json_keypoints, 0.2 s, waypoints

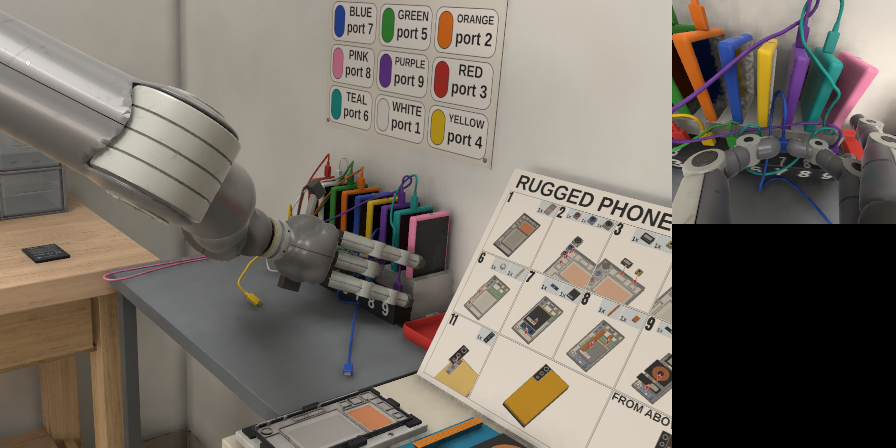R 715 -227 63, 85 -35 -38, -34 -94 10, 7, tips 0 -17 159, 30 95 176, 0 14 160, -30 96 176. Base. Camera -263 -810 473, 80 53 -29, 56 -83 4
{"arm": {"points": [612.6, -185.1, 108.5, 719.7, -214.5, 61.2, 710.6, -239.8, 63.9], "thumb": [0.0, -16.8, 158.9], "index": [30.3, 94.5, 176.5], "middle": [0.0, 13.5, 160.2], "ring": [-30.3, 95.6, 176.0]}, "base": [0.0, 0.0, 0.000]}

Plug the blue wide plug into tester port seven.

{"arm": {"points": [613.1, -186.3, 99.7, 718.7, -219.0, 51.9, 712.0, -237.7, 53.9], "thumb": [0.0, -0.3, 147.8], "index": [30.3, 94.4, 176.5], "middle": [0.0, -11.6, 143.2], "ring": [-30.3, 94.8, 176.3]}}
